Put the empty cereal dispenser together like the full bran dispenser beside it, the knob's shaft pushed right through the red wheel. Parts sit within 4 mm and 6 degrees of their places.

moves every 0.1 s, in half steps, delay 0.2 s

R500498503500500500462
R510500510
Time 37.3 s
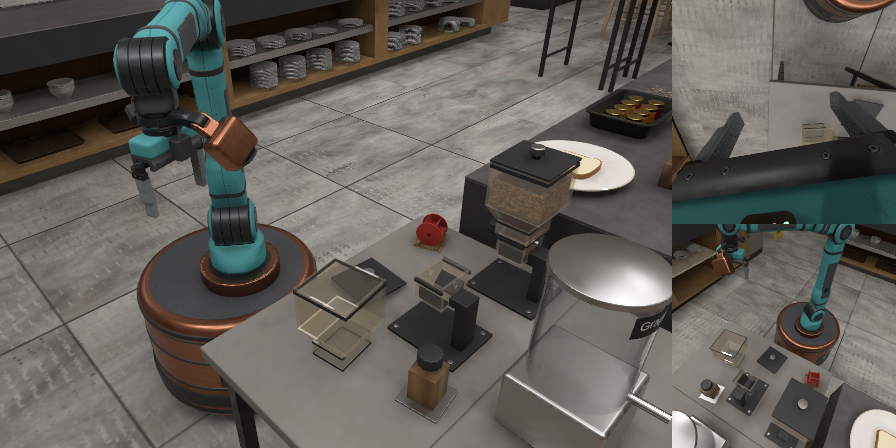C533 R427617449500600500548500587108

R527506519497500500500
R558516536
R588526553494500499500
R611534566493500498500
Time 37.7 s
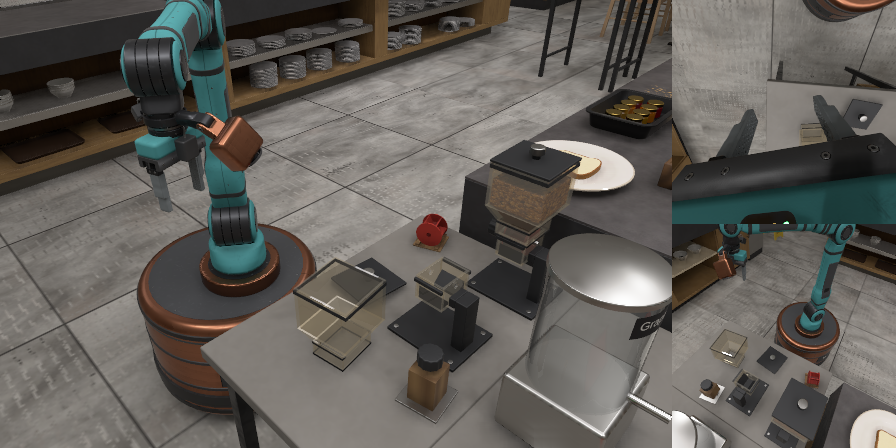C533 R434620453500600499548501587072

R619536573490502497500
R620534575489502496500
R621534573491502494500
R621534573491500492500
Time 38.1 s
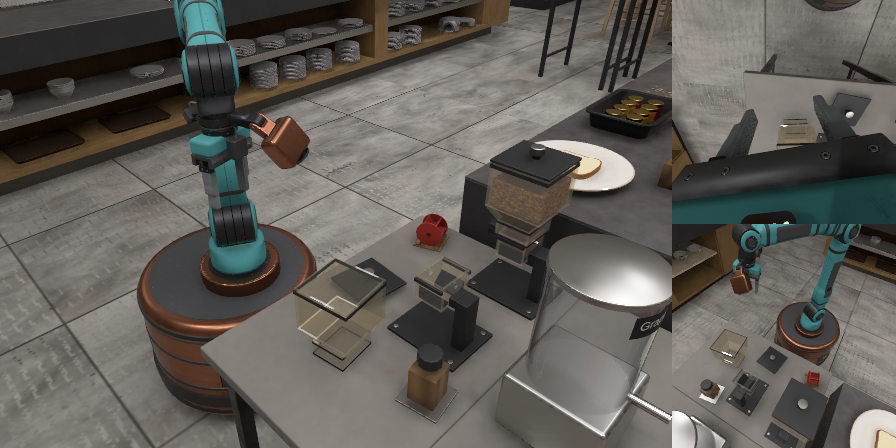C533 R456626465501600493549505587072

R623534575491500492500
R623532575490500490500
R623532575492500489500
R624532574493500488500
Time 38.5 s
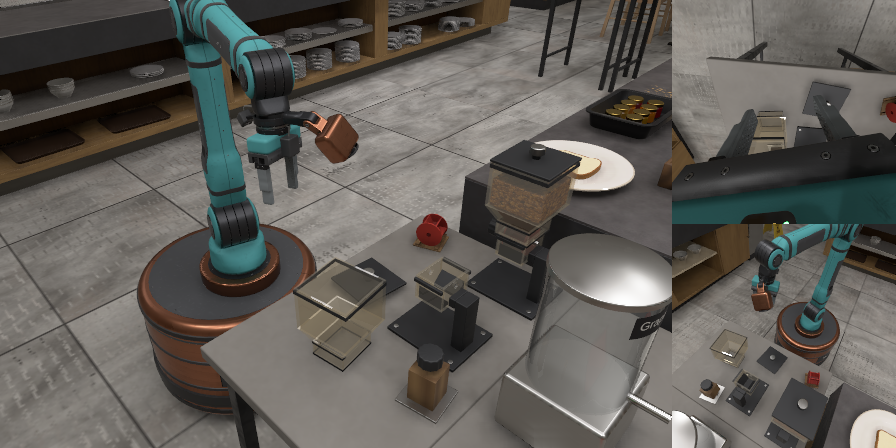C533 R478633478505599487550508586072

R624534574493500488500
R624532574493500485500
R623534575495500484500
R624534574495500484500
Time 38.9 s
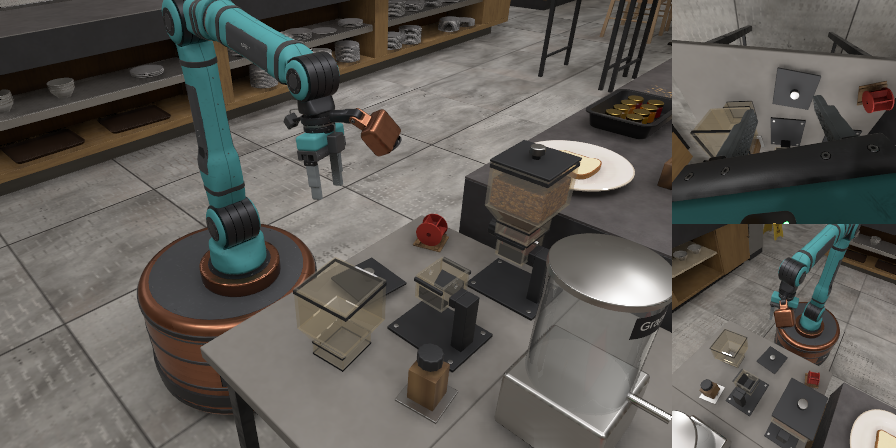C533 R498639490511598483550509586072

R624536574498500484500
R626538573499500486500
R625540571501500484500
R623546569502500486500
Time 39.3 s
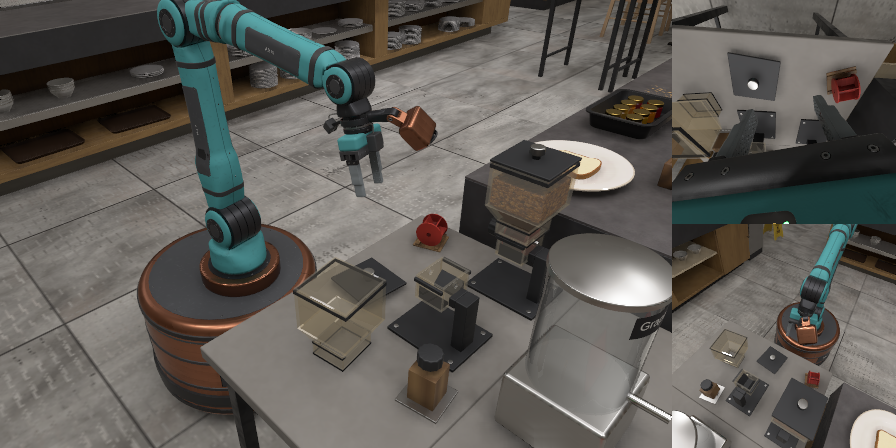C533 R521645503520596481551506586072

R621552566502500486500
R604552554502498489500
R579548538501498492500
R547536519
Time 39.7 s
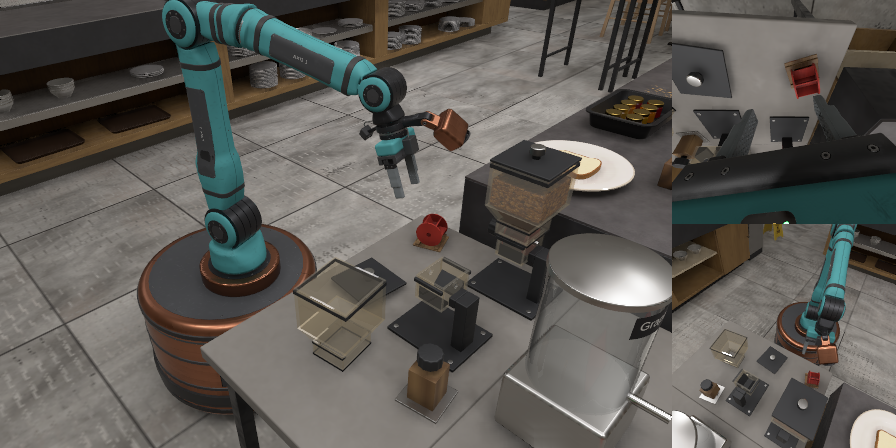C533 R542655515527595481552502586072

R524524509502500496500
R510512503
R503504500
hold
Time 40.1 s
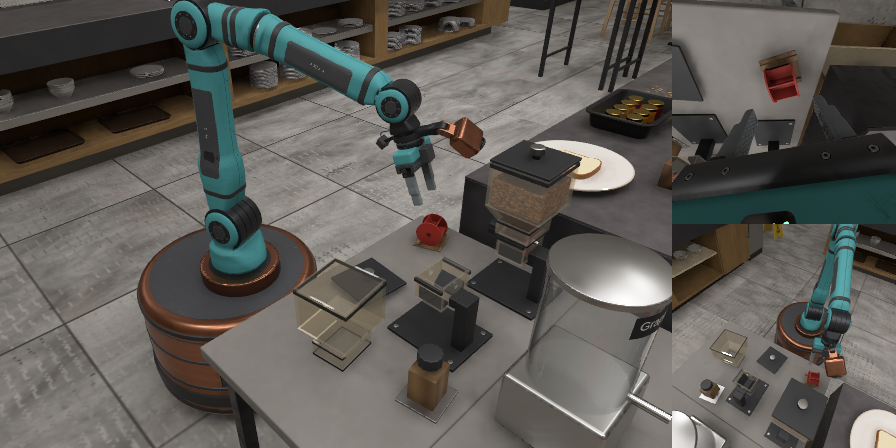C533 R549660518529594482551500586072

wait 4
R497496500
hold
hold
R498496501
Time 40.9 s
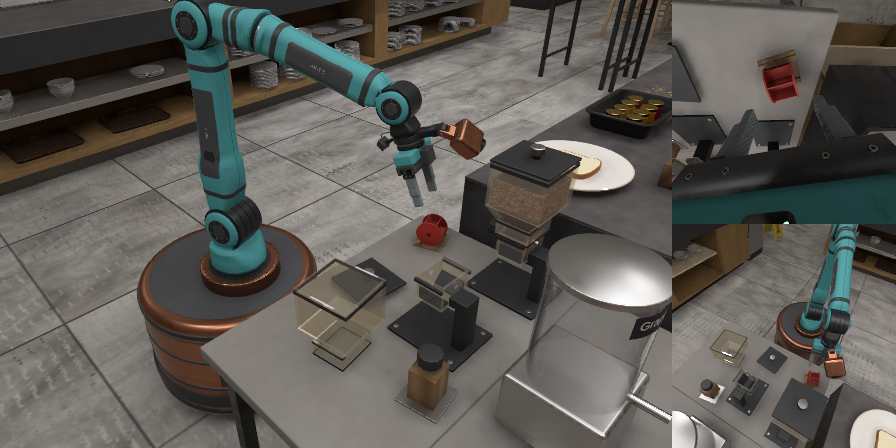C533 R549660518529594482551500586072

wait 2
R498502501
R494518499500494500500
R495540496500488500500
R502558493
R511564492500494500500
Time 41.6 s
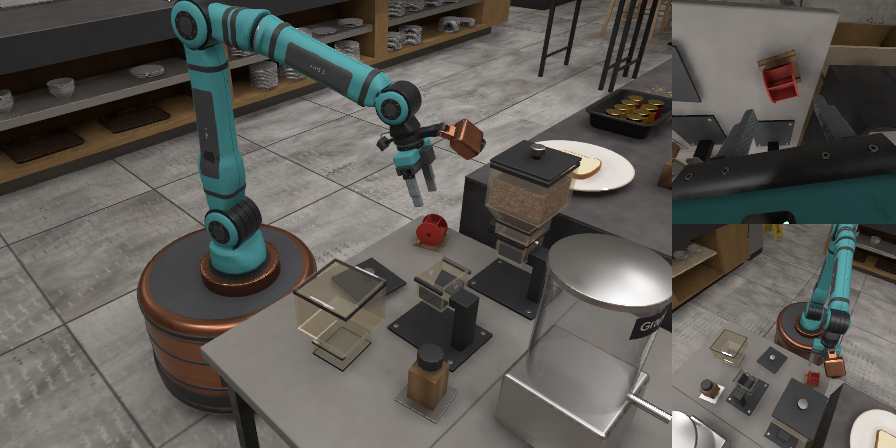C533 R549663517530594483549500587072

R517556492
R512544493
R508526497
R503514498
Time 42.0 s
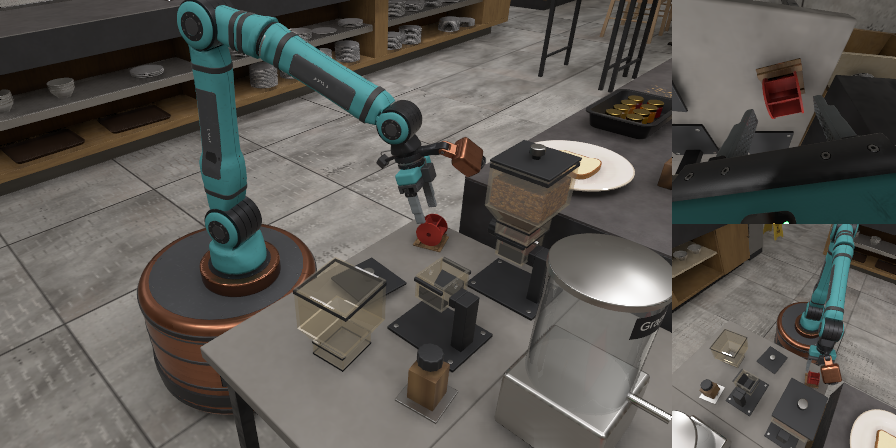C533 R551675516530594484546500589072

hold
hold
hold
R498498501500500500460
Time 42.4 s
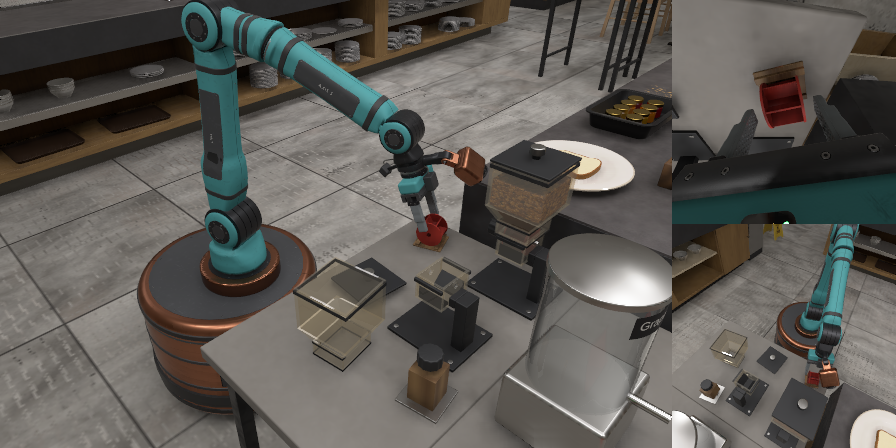C533 R552677515530594484546500589072

R498498501500500500460
R500498500500500500460
R500498500500500500460
R498498501500500500490
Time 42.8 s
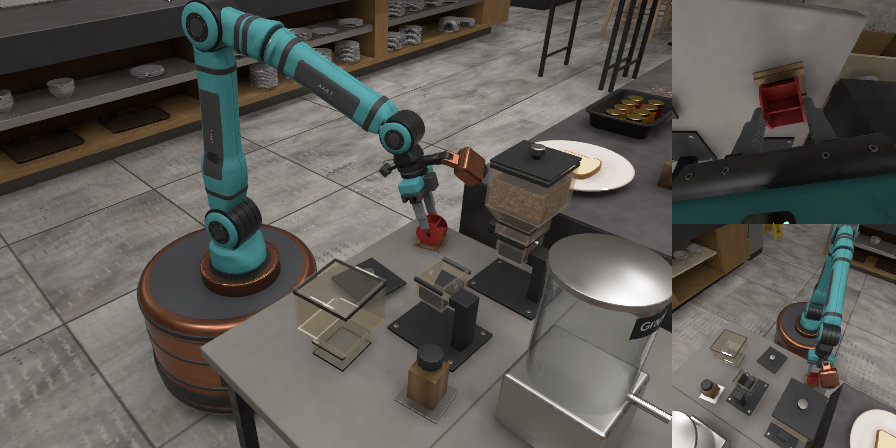C533 R552677515530594484546500589047

R498498501499500498490
R498498501499500498490
hold
hold
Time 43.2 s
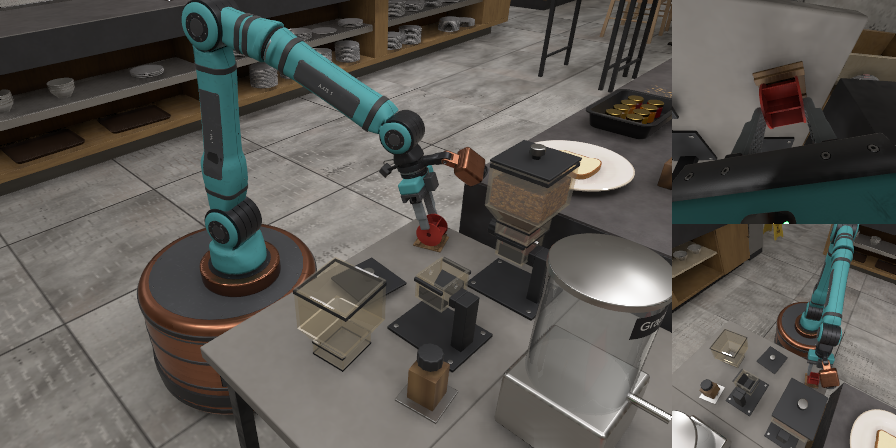C533 R552677515530594484546500589047

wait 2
R498482501
R496464498501498502500
R486436485501492504500
R476418468500484507500
R463402448500474510500
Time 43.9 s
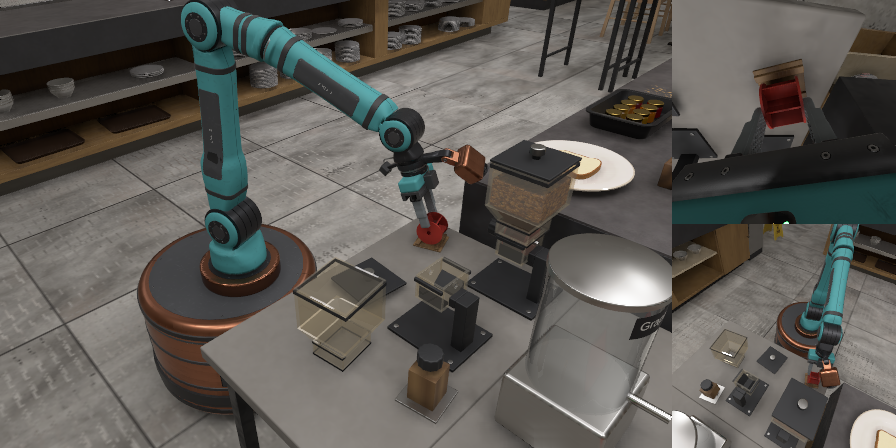C533 R552673515530594484546500589047

R452398431501468512500
R448400419501460512500
R449406410503456510500
R454414404504452509500
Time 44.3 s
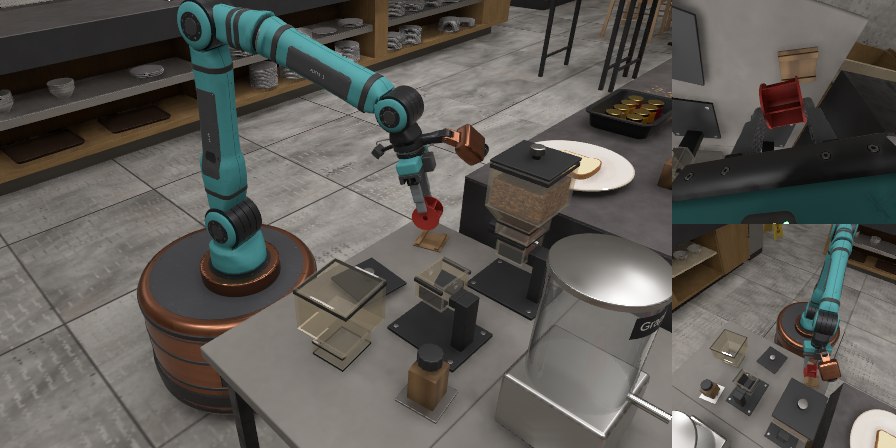C533 R545656505526596490530502595047

R458420399505448506500
R466430393505444504500
R474438387506444501500
R486452380506444498500
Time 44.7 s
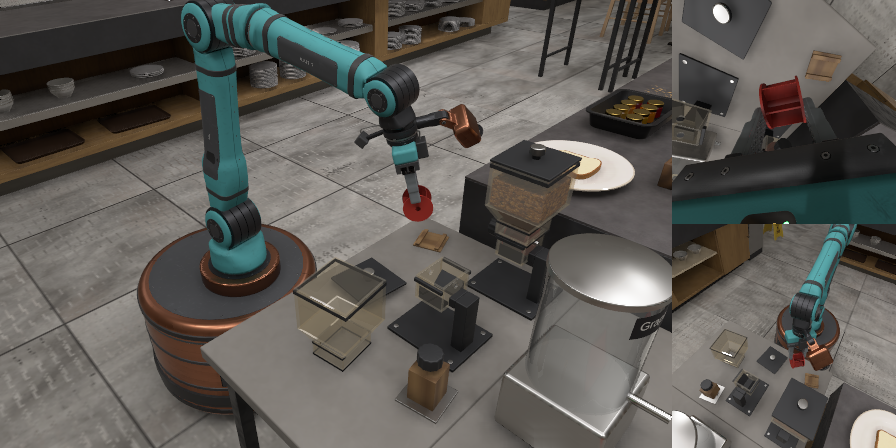C533 R537640487523597500498500600047

R497466374506444495500
R512482370506444491500
R522496370504446489500
R533510375504452489500
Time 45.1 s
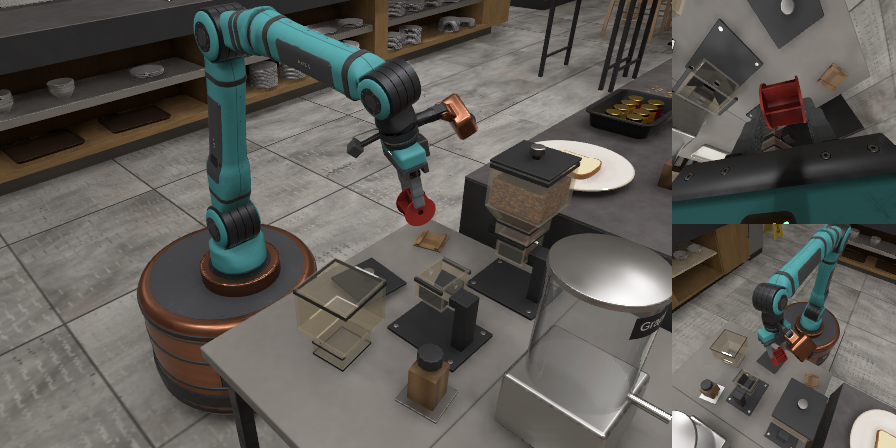C533 R535632465523596512463497593047

R537522384502458489500
R533526412501470492500
R524524442500482493500
R512514473499490496500
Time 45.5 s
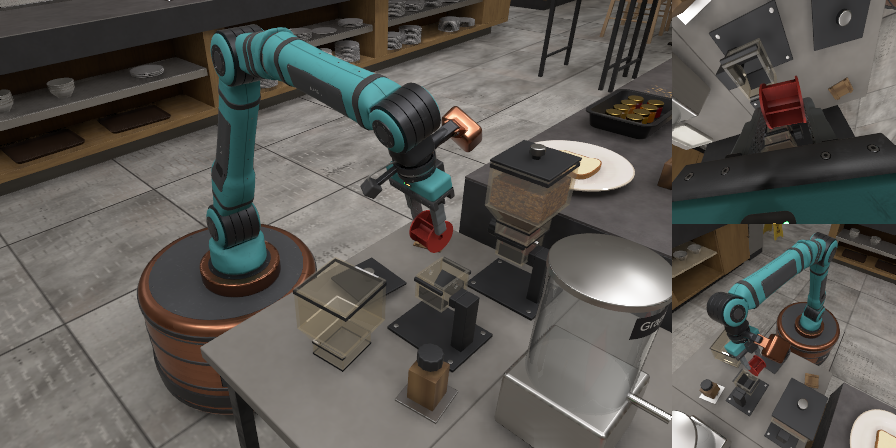C533 R541635440525594523435499576047

R506508491
hold
hold
hold
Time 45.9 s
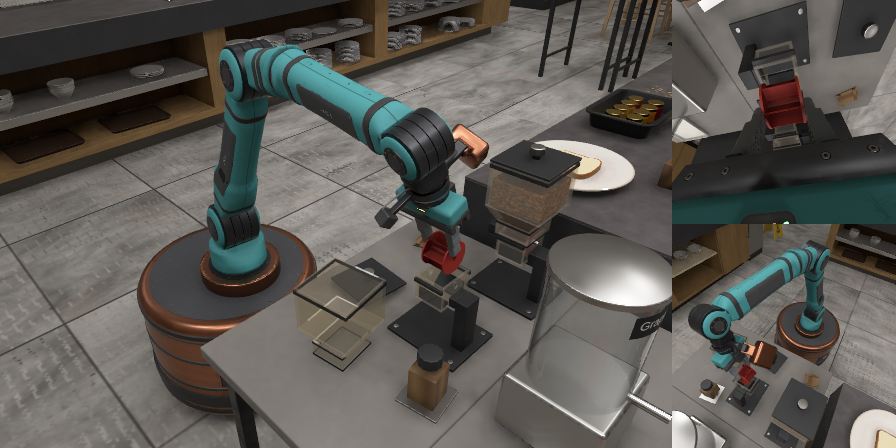C533 R543638436526594524432500573047

hold
hold
hold
R501496504
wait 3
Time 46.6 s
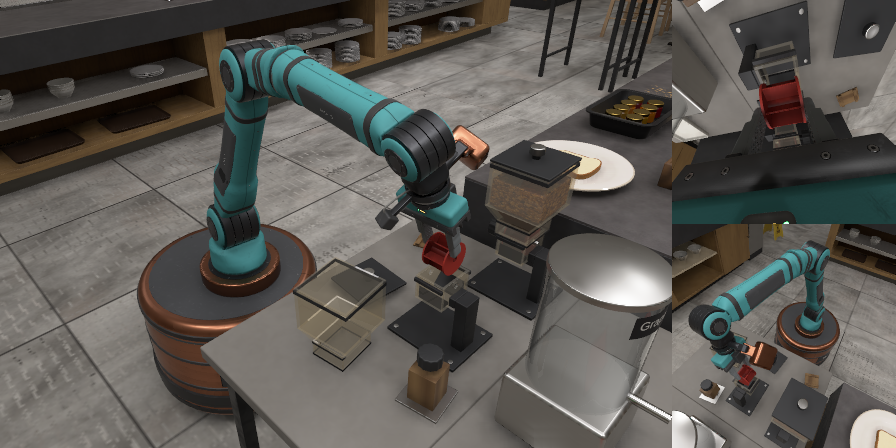C533 R543638436526594524432500573047

R500506503
R501516502
R501528502
R501532502
R500538503
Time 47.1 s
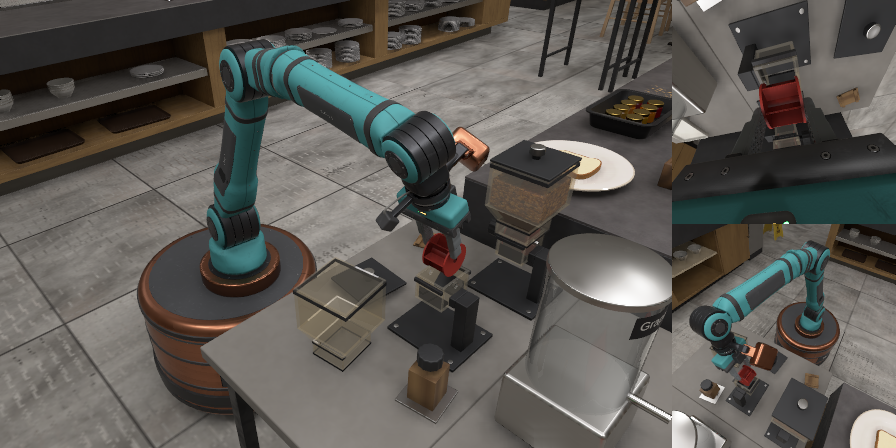C533 R543640436526594524432500573047

R500540503
R500538503
R498532501
R497522502
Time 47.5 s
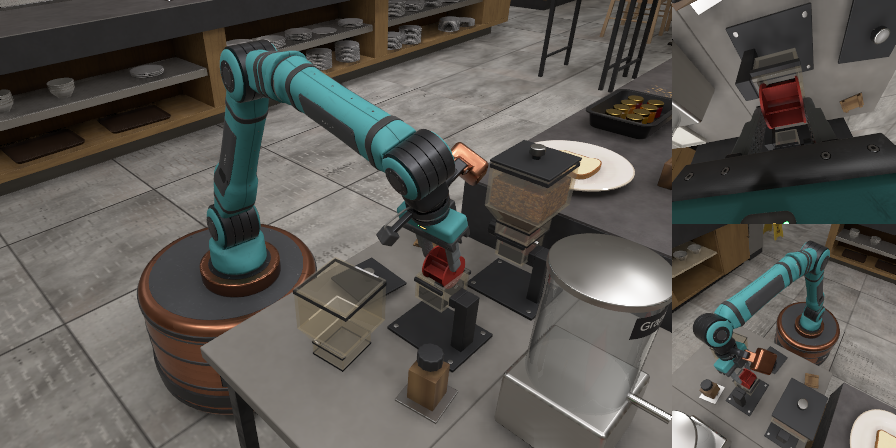C533 R544647436526594524432500573047

R497512502
R500504503
hold
hold
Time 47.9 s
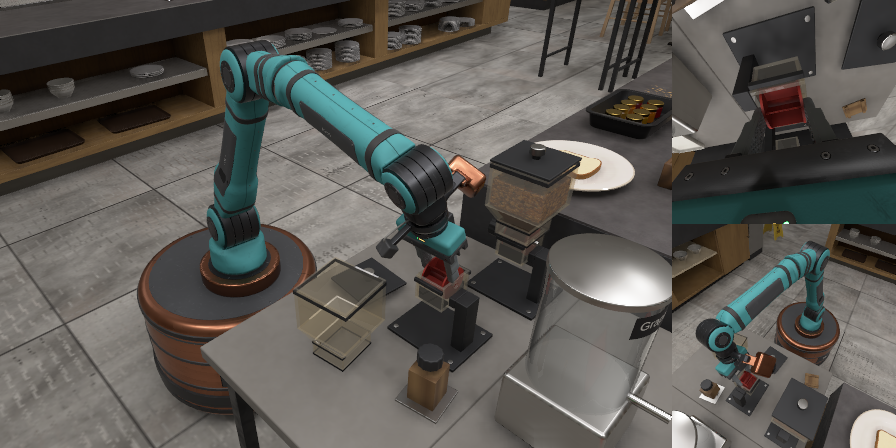C533 R543652436526594524432500573047

R500500503500500500517
hold
hold
hold
hold
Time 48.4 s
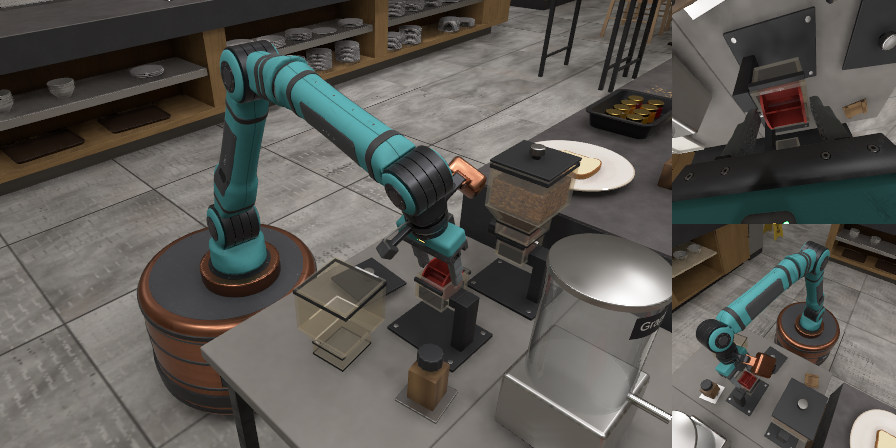C533 R544652436526594524432500573064

R500496503
hold
R500496503
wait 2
R494480499
R490464493
R483454481503500498500
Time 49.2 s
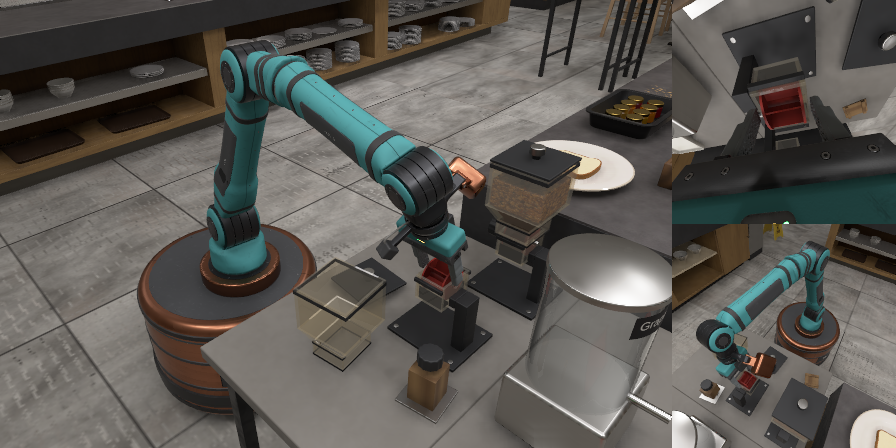C533 R543652436526594524432500573064

R477458467506502495500
R469476436513504487500
R460496405518508481500
R456516383525510473500
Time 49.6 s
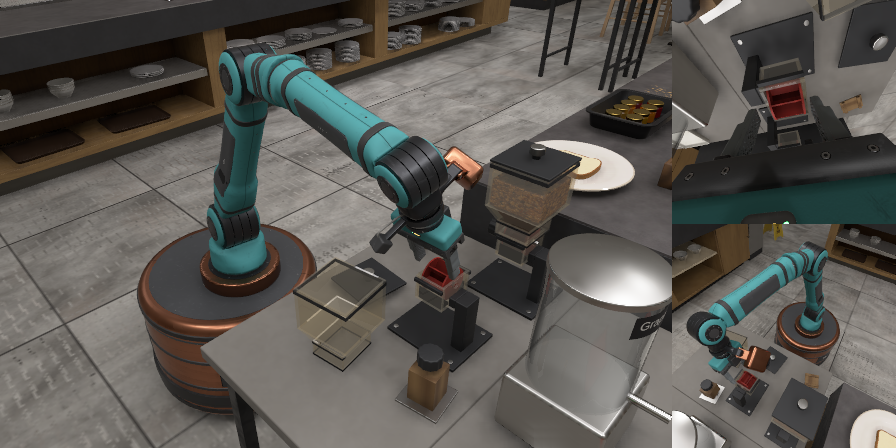C533 R539644428531591528433499574064

R458530376527510469500
R461540379526510468500
R467546387521508469500
R476542415515506476500
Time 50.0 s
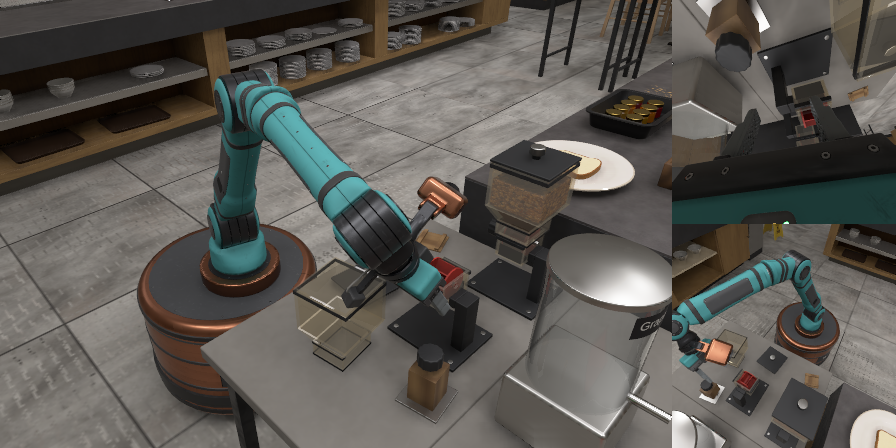C533 R532649408546580539437499578064

R488534448509504486500
R497520480502502493500
R502510496
hold
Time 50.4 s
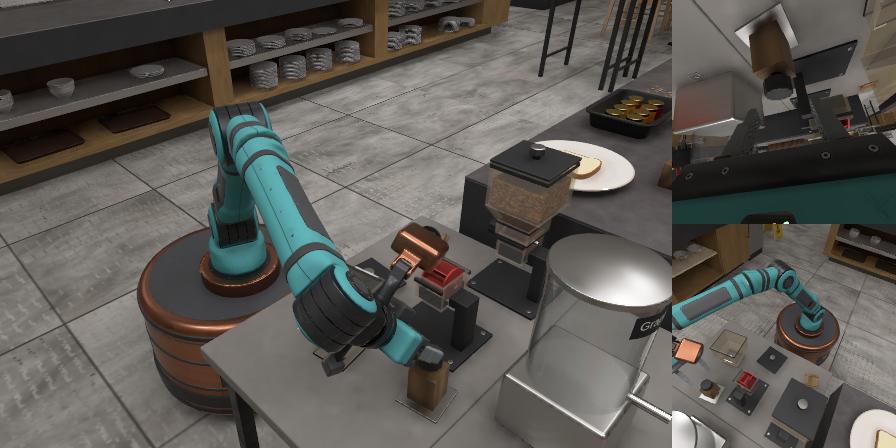C533 R529656396556571543439500579064

hold
hold
R506510505
R516522511
R523536517500498500500
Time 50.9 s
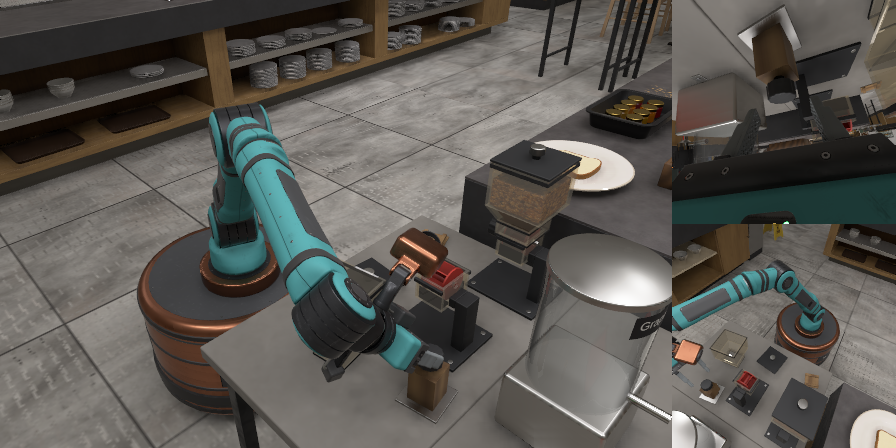C533 R530658395556571543439500580064

R526540521
R522538519
R517530515
R508518511
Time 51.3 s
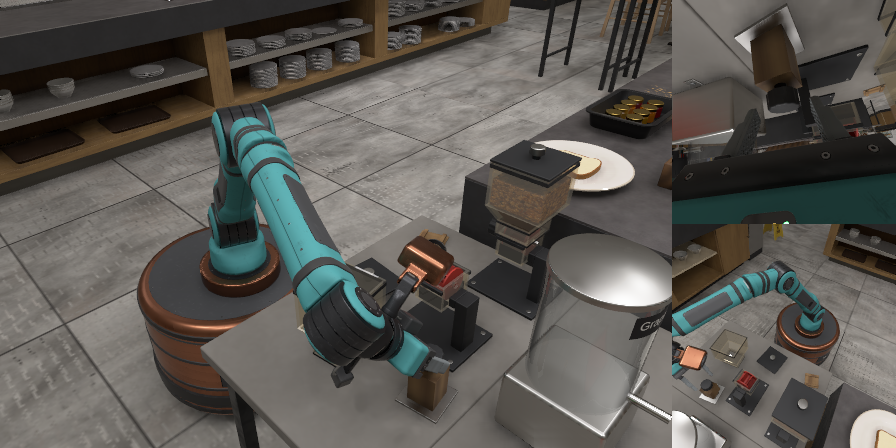C533 R534664398556571543439500579064

R506508508
hold
hold
hold
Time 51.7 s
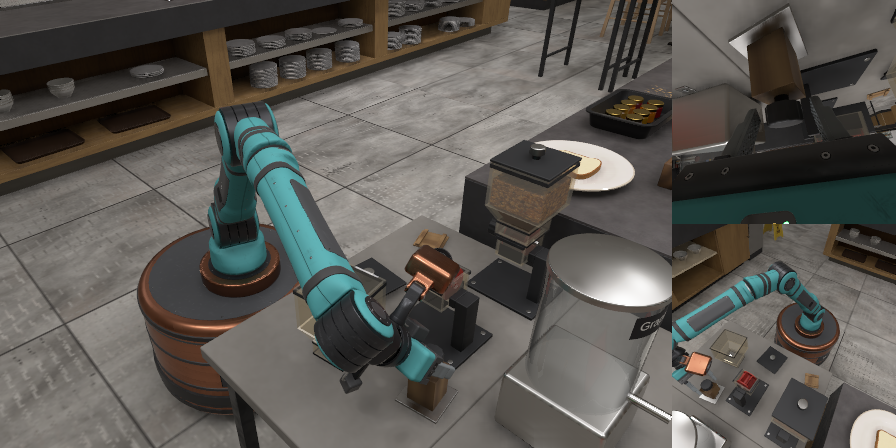C533 R536668400556571543439500579064

R500498503500500500460
R500498503500500500460
R500498503500500500460
R498496501500500500490
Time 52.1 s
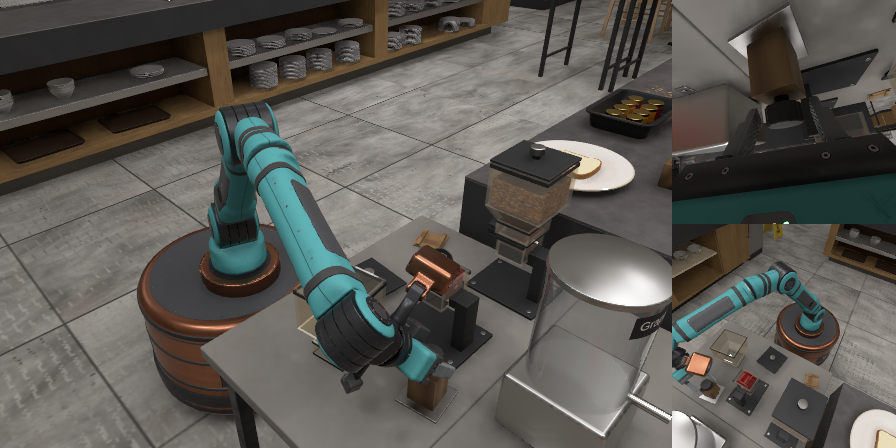C533 R536668400556571543439500579042

R498496501500500500490
R500496503500500500490
R498496504
hold
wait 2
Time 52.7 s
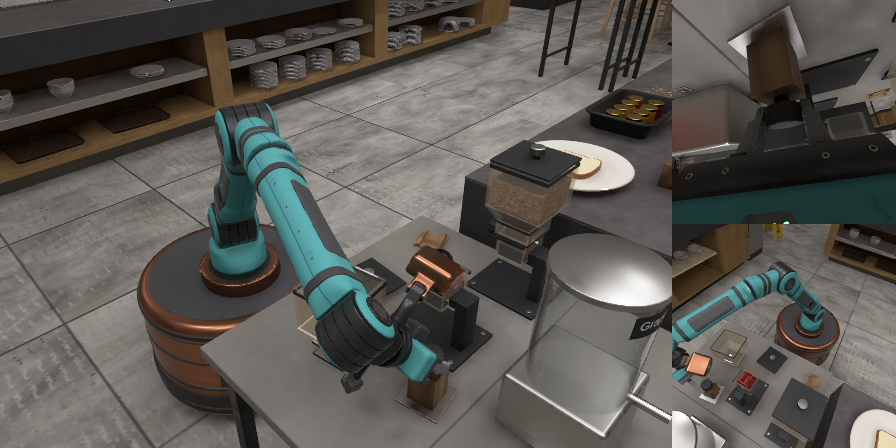C533 R536668400556571543439500579040

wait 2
R500480503
R500460503
R500430503
R500408503
R498400504
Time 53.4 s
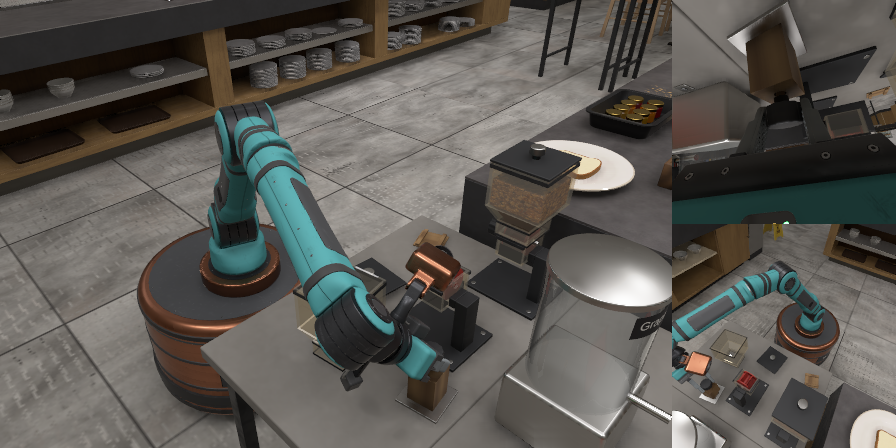C533 R536664400556571543439500579040

R496402511495500504500
R490414533483496513500
R483422561467492523500
R476440584454486532500
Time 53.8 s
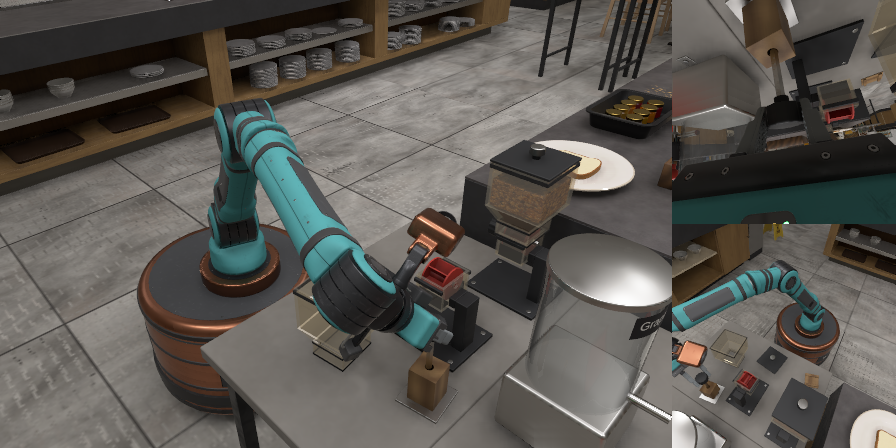C533 R535648400555572542439500579040

R472458595446480538500
R469478594442472542500
R470490589439466542500
R470494583440460541500
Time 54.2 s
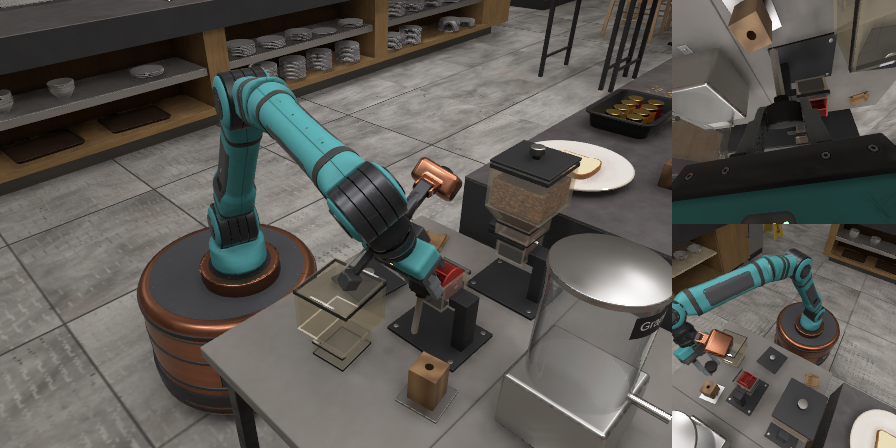C533 R530638417531593519428510569040

R472494582439456539500
R474494578442450539500
R477494578444446538500
R479496574445442537500
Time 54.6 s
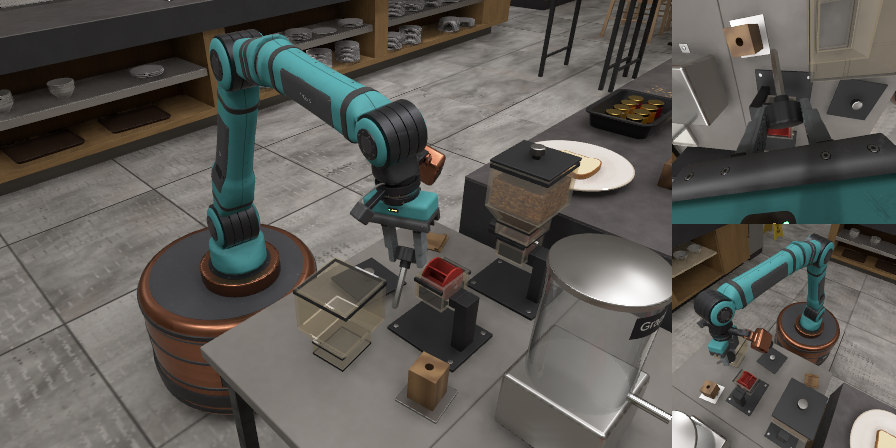C533 R526638430509599490412512546040

R480496576447438536500
R481496577450434536500
R484502578454432535500
R488514577455432534500
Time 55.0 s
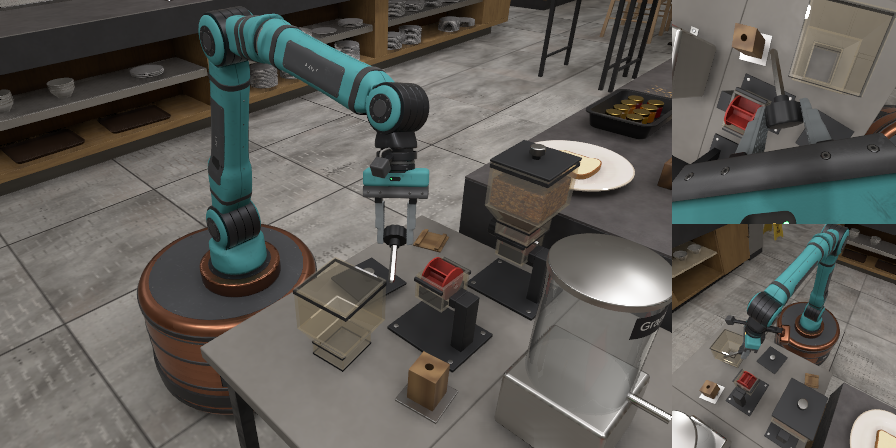C533 R522638443497590457400500507040

R492528572460432533500
R498548560461432532500
R503564543466434531500
R508574524471440527500
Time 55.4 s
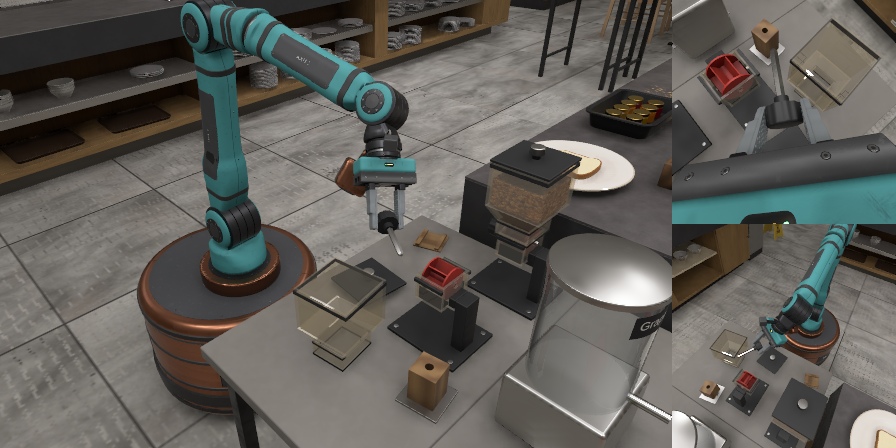C533 R520641456503574433409475468040

R512572509477450523500
R511556502484464515500
R507538500492478509500
R503516500495490504500
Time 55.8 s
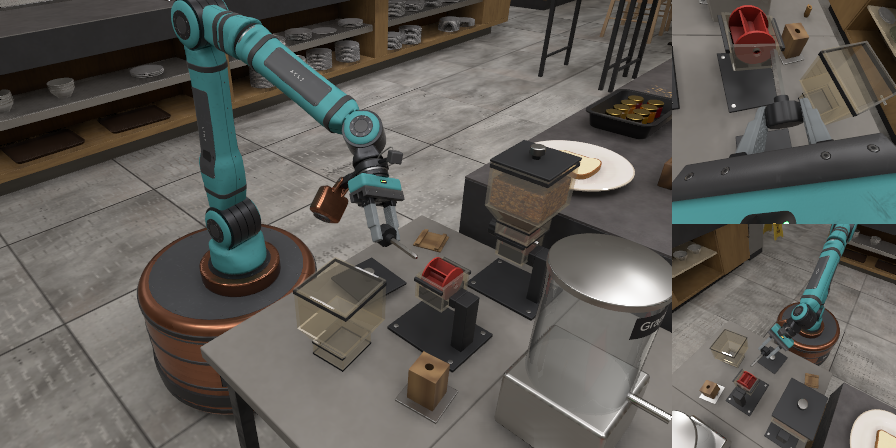C533 R522654460518563424431453444040

R500504500498496501500
hold
hold
hold
